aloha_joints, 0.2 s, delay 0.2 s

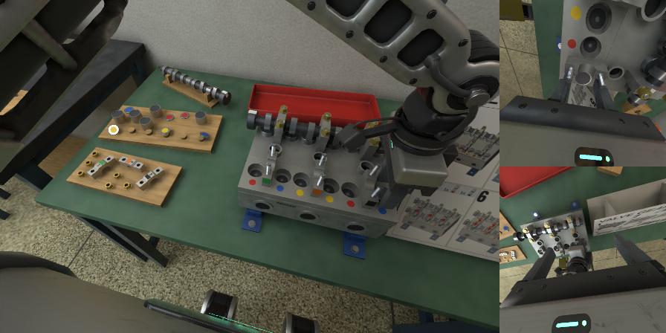R joints 128 33 -108 82 -60 99 -134, 468 -178 350, 0 0 -100, 0 -100 0, 110. L joints 116 -15 -118 83 -57 54 -7, 359 -157 134, 1 -15 -99, 100 0 1, 42. Torso joints 377. Base. Head 14 53. Camera 112 18 461, 58 15 -80, 25 -97 0
[2.017, -0.254, -2.059, 1.451, -0.987, 0.936, -0.131, 0.38, 2.233, 0.579, -1.886, 1.428, -1.042, 1.719, -2.342, 1.00, 0.377, 0.000, 0.000, 0.000, 0.252, 0.931]

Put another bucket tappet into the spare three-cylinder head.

[2.126, -0.142, -1.950, 1.479, -0.918, 1.090, -0.181, 0.38, 2.233, 0.579, -1.886, 1.427, -1.042, 1.720, -2.342, 1.00, 0.377, 0.000, 0.000, 0.000, 0.252, 0.931]
